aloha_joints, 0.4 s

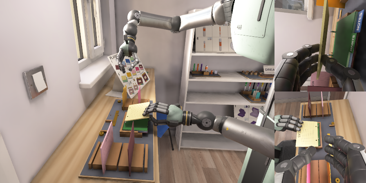R joints 70 49 -64 87 -72 23 128, 581 -152 249, 1 71 -70, 100 -1 1, 16, tips 0 -18 145, 23 16 146, 0 16 147, -23 15 147. L joints 10 24 -86 99 70 -8 19, 473 15 93, 97 -22 -3, -4 -2 -100, 0, tips 0 8 144, 23 -7 146, 0 -7 146, -23 -6 146. Torso joints 861. Base. Camera 473 642 455, 7 -92 -38, -100 -7 0
[0.175, 0.422, -1.498, 1.722, 1.227, -0.142, 0.331, 0.00, 0.000, 0.008, 0.144, 0.023, -0.007, 0.146, 0.000, -0.007, 0.146, -0.023, -0.006, 0.146, 1.214, 0.856, -1.109, 1.518, -1.265, 0.394, 2.243, 0.13, 0.000, -0.018, 0.145, 0.023, 0.016, 0.146, 0.000, 0.016, 0.147, -0.023, 0.015, 0.147, 0.861, 0.000, 0.000, 0.000]

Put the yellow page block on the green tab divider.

[0.181, 0.450, -1.482, 1.711, 1.202, -0.144, 0.380, 0.00, 0.000, -0.019, 0.128, 0.023, 0.010, 0.137, 0.000, 0.009, 0.138, -0.023, 0.011, 0.138, 1.214, 0.856, -1.109, 1.519, -1.264, 0.394, 2.243, 0.13, 0.000, -0.018, 0.145, 0.023, 0.015, 0.146, 0.000, 0.017, 0.147, -0.023, 0.015, 0.146, 0.861, 0.000, 0.000, 0.000]
